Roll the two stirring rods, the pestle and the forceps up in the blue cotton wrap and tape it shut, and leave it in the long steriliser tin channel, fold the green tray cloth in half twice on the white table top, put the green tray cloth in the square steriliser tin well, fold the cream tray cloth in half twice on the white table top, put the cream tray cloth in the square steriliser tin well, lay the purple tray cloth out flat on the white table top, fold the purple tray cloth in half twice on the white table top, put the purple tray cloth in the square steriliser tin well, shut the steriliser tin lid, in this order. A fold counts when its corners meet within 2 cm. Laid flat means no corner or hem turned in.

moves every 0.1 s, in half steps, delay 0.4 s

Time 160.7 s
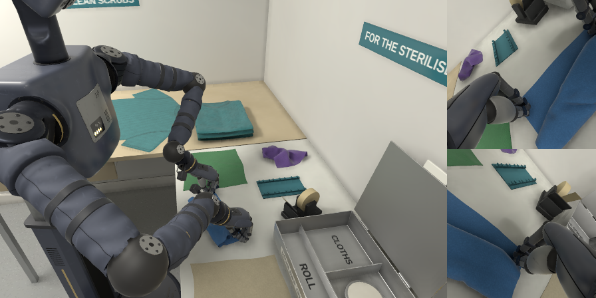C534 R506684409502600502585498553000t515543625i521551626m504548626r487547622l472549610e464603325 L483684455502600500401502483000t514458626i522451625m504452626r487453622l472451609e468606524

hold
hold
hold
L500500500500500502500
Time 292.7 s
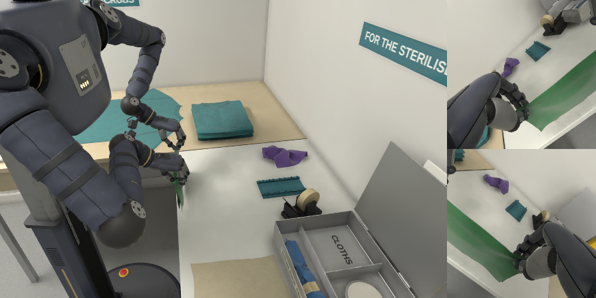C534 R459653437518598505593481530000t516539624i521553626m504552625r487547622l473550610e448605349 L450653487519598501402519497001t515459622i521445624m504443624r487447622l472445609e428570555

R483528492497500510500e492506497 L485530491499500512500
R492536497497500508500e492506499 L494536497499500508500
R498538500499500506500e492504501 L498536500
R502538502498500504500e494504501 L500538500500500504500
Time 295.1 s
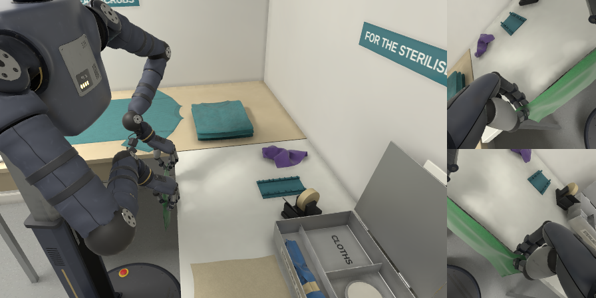C534 R449672433497600499595503531000t516539624i521552626m504552625r487547622l473550610e443609348 L440672483497600500400497496001t515459622i521445624m504443624r487447622l472445609e433581548

R510446501e516490502 L510448503500500498500
R521452504500500498500e519486504 L522454504500500498500
R543470508e522482504 L543470508
R564490512e526480501 L562490512
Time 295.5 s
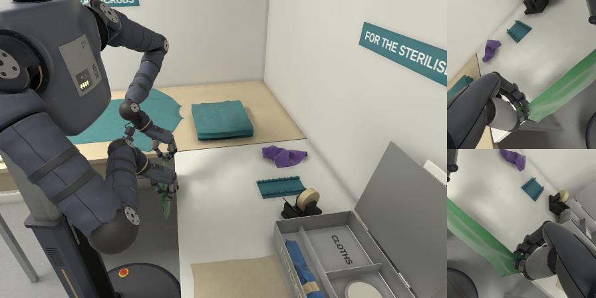C534 R449661433499600499595501531000t516539624i521552626m504552625r487547622l473550610e446607347 L440661483499600500400499496001t515459622i521445624m504443624r487447622l472445609e431575551

R574498514e526480503 L574498514
R576498514e524480504 L576498514
R574500513e523480506 L574498513
R570500513e523480508 L570498513
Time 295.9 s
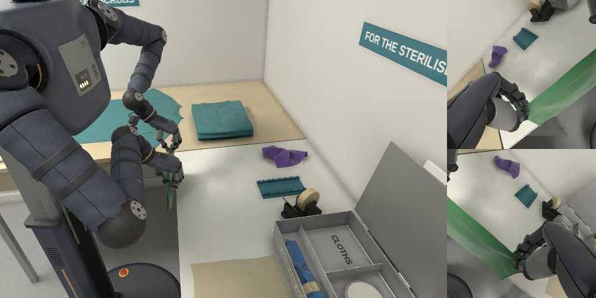C534 R456652435500600499595500531000t516539624i521552626m504552625r487547622l473550610e450604348 L447652484500600500400500497001t515459622i521445624m504443624r487447622l472445609e429568555

R572498513e523480510 L570498513
R572498513e521482510 L572498515
R572498513e519482512 L574500514
R574498513e520482514 L574500513
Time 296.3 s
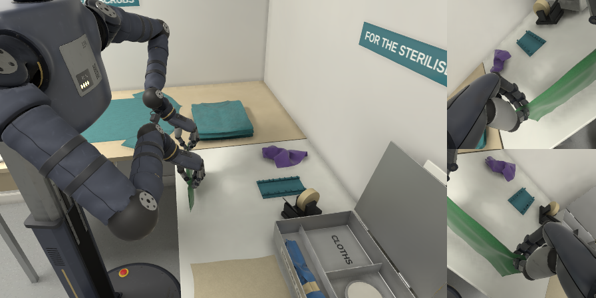C534 R473653437500600499595501531000t516539624i521552626m504552625r487547622l473550610e455599349 L464652487500600500400500497001t515459622i521445624m504443624r487447622l472445609e432563556

R572498513e518482516 L570498513
R566500511e516484516 L564500512
R541510508e507494513 L541508508
R514518503e499504506 L514518503
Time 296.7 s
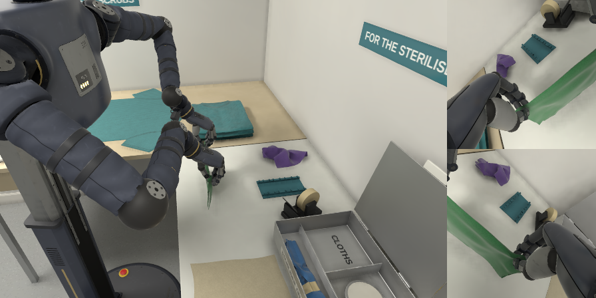C534 R489652440500600499595501531000t516539624i521552626m504552625r487547622l473550610e460595352 L480652490500600500400500497001t515459622i521445624m504443624r487447622l472445609e435561555

R494520499e494508499 L494520499
R483516496 L484516498
R479510494 L479510496
R479506494 L478508496
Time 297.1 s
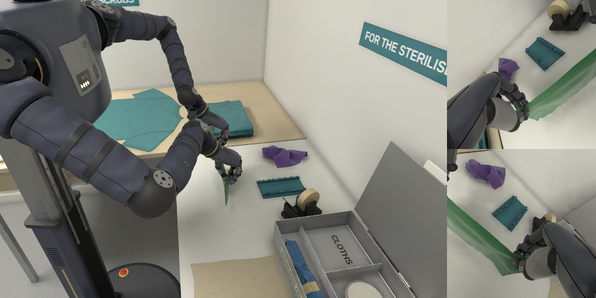C534 R500654442500600499595501531000t516539624i521552626m504552625r487547622l473550610e464592355 L492654492500600500400500497001t515459622i521445624m504443624r487447622l472445609e440560553

R479506496 L479506496
R479506496 L479504496
R478504496 L479504496
R478504496 L478504496e500500500
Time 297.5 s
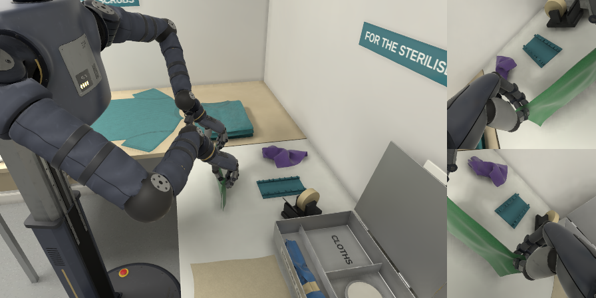C534 R497657442500600499595500531000t516539624i521552626m504552625r487547622l473550610e462594355 L488657491500600500400500497001t515459622i521445624m504443624r487447622l472445609e440562553

R479504496 L478504496
R481504496 L483502496
R490502497 L490502497
hold
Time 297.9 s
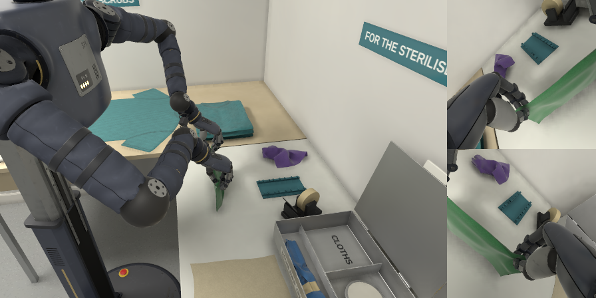C534 R492658441500600499595500531000t516539624i521552626m504552625r487547622l473550610e460596354 L484658490500600500400500497001t515459622i521445624m504443624r487447622l472445609e438564553

hold
hold
hold
hold
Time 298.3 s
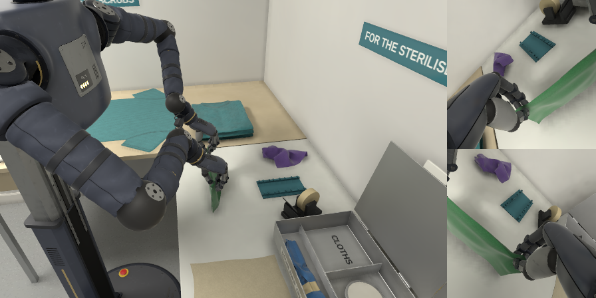C534 R489659440500600499595500531000t516539624i521552626m504552625r487547622l473550610e459597353 L480659490500600500400500496001t515459622i521445624m504443624r487447622l472445609e438564553

hold
hold
hold
hold
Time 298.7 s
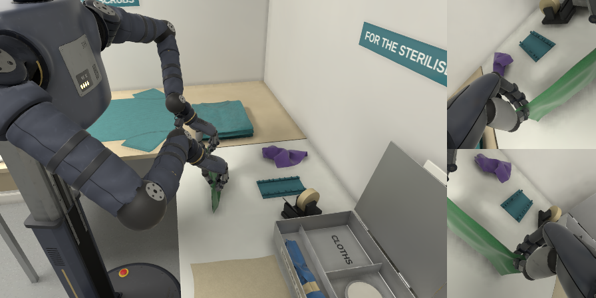C534 R489659440500600499595500531000t516539624i521552626m504552625r487547622l473550610e459597353 L480659490500600500400500497001t515459622i521445624m504443624r487447622l472445609e438564553

hold
hold
hold
hold
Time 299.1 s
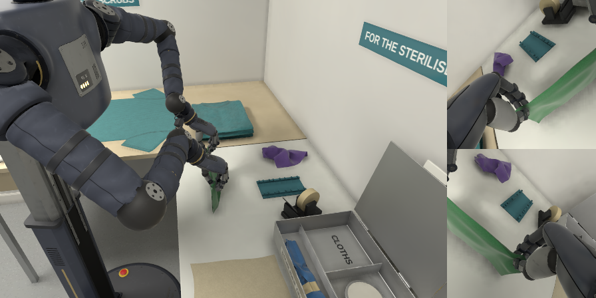C534 R489659440500600499595500531000t516539624i521552626m504552625r487547622l473550610e459597353 L480659490500600500400500497001t515459622i521445624m504443624r487447622l472445609e438564553

hold
R494502499 L496500500
R490506497 L494502499
R488508497 L492502499
R488508497 L492502499
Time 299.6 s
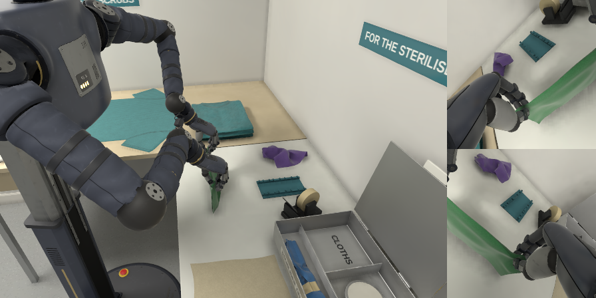C534 R489659440500600499595500531000t516539624i521552626m504552625r487547622l473550610e459597353 L480659490500600500400500497001t515459622i521445624m504443624r487447622l472445609e438564553

R488506497 L492502499
R490506497 L494504499
L496502498
hold
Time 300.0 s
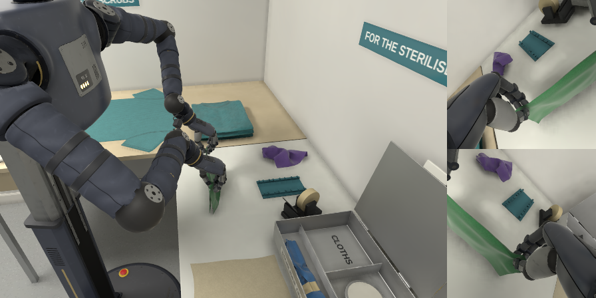C534 R487660440500600499595500531000t516539624i521552626m504552625r487547622l473550610e458598352 L479659489500600500400500497001t515459622i521445624m504443624r487447622l472445609e438564553

hold
hold
hold
hold
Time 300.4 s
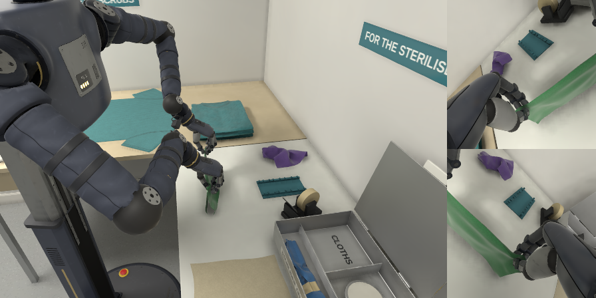C534 R486661440500600499595500531000t516539624i521552626m504552625r487547622l473550610e457599352 L478659489500600500400500497001t515459622i521445624m504443624r487447622l472445609e438565553

hold
hold
R504506500 L504506502
R508512501e502496504 L508514501
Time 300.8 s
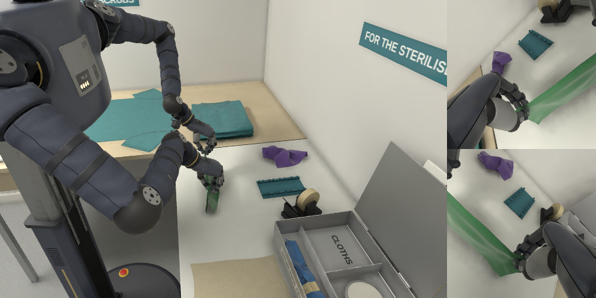C534 R486661440500600499595500531000t516539624i521552626m504552625r487547622l473550610e457599352 L478660489500600500400500497001t515459622i521445624m504443624r487447622l472445609e438565553

R510516501e503498506 L510516501
R510516501e500500504 L510516501
R508516501 L508518501
R508516501 L506518501
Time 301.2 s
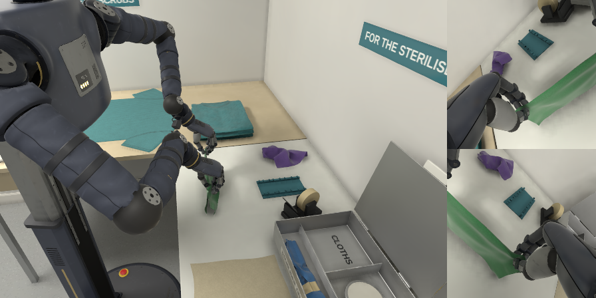C534 R486662440500600499595500531000t516539624i521552626m504552625r487547622l473550610e457599352 L479660489500600500400500496001t515459622i521445624m504443624r487447622l472445609e438565553

R508516501 L504516502
R506514501 L504514500
R504508502 L502510500
hold
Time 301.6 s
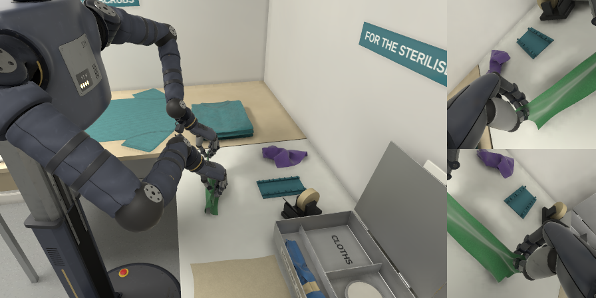C534 R488665440500600499595500531000t516539624i521552626m504552625r487547622l473550610e457599353 L481665490500600500400500497001t515459622i521445624m504443624r487447622l472445609e439567551

L500500500
hold
hold
R494504497 L494502499
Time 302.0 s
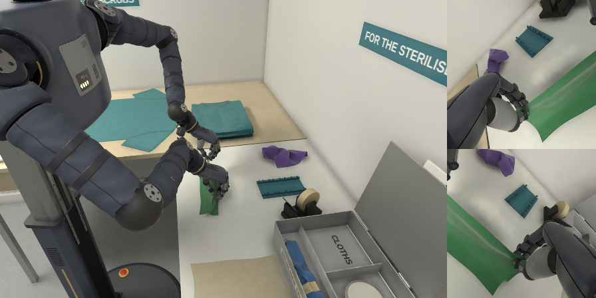C534 R490668440500600499595500531000t516539624i521552626m504552625r487547622l473550610e457599355 L481667490500600500400500496001t515459622i521445624m504443624r487447622l472445609e440568550

R488508497 L488506497
R486510497 L486510497
R488512497 L488512497
R492514497 L490514499
R494516499 L494516499
R496516500 L498518498
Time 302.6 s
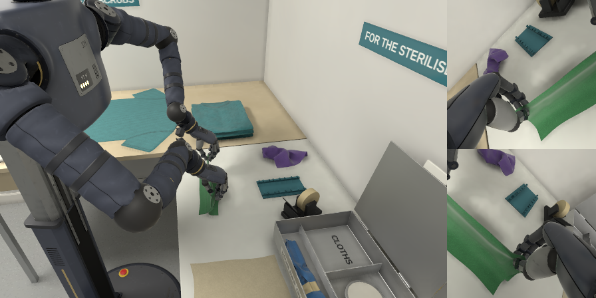C534 R488669440500600499595500531000t516539624i521552626m504552625r487547622l473550610e456600354 L480668490500600500400500496001t515459622i521445624m504443624r487447622l472445609e440569550

R498516500 L498518500
R498516498 L498516500
R498514498 L498514498
R498508500e502500502 L498508500
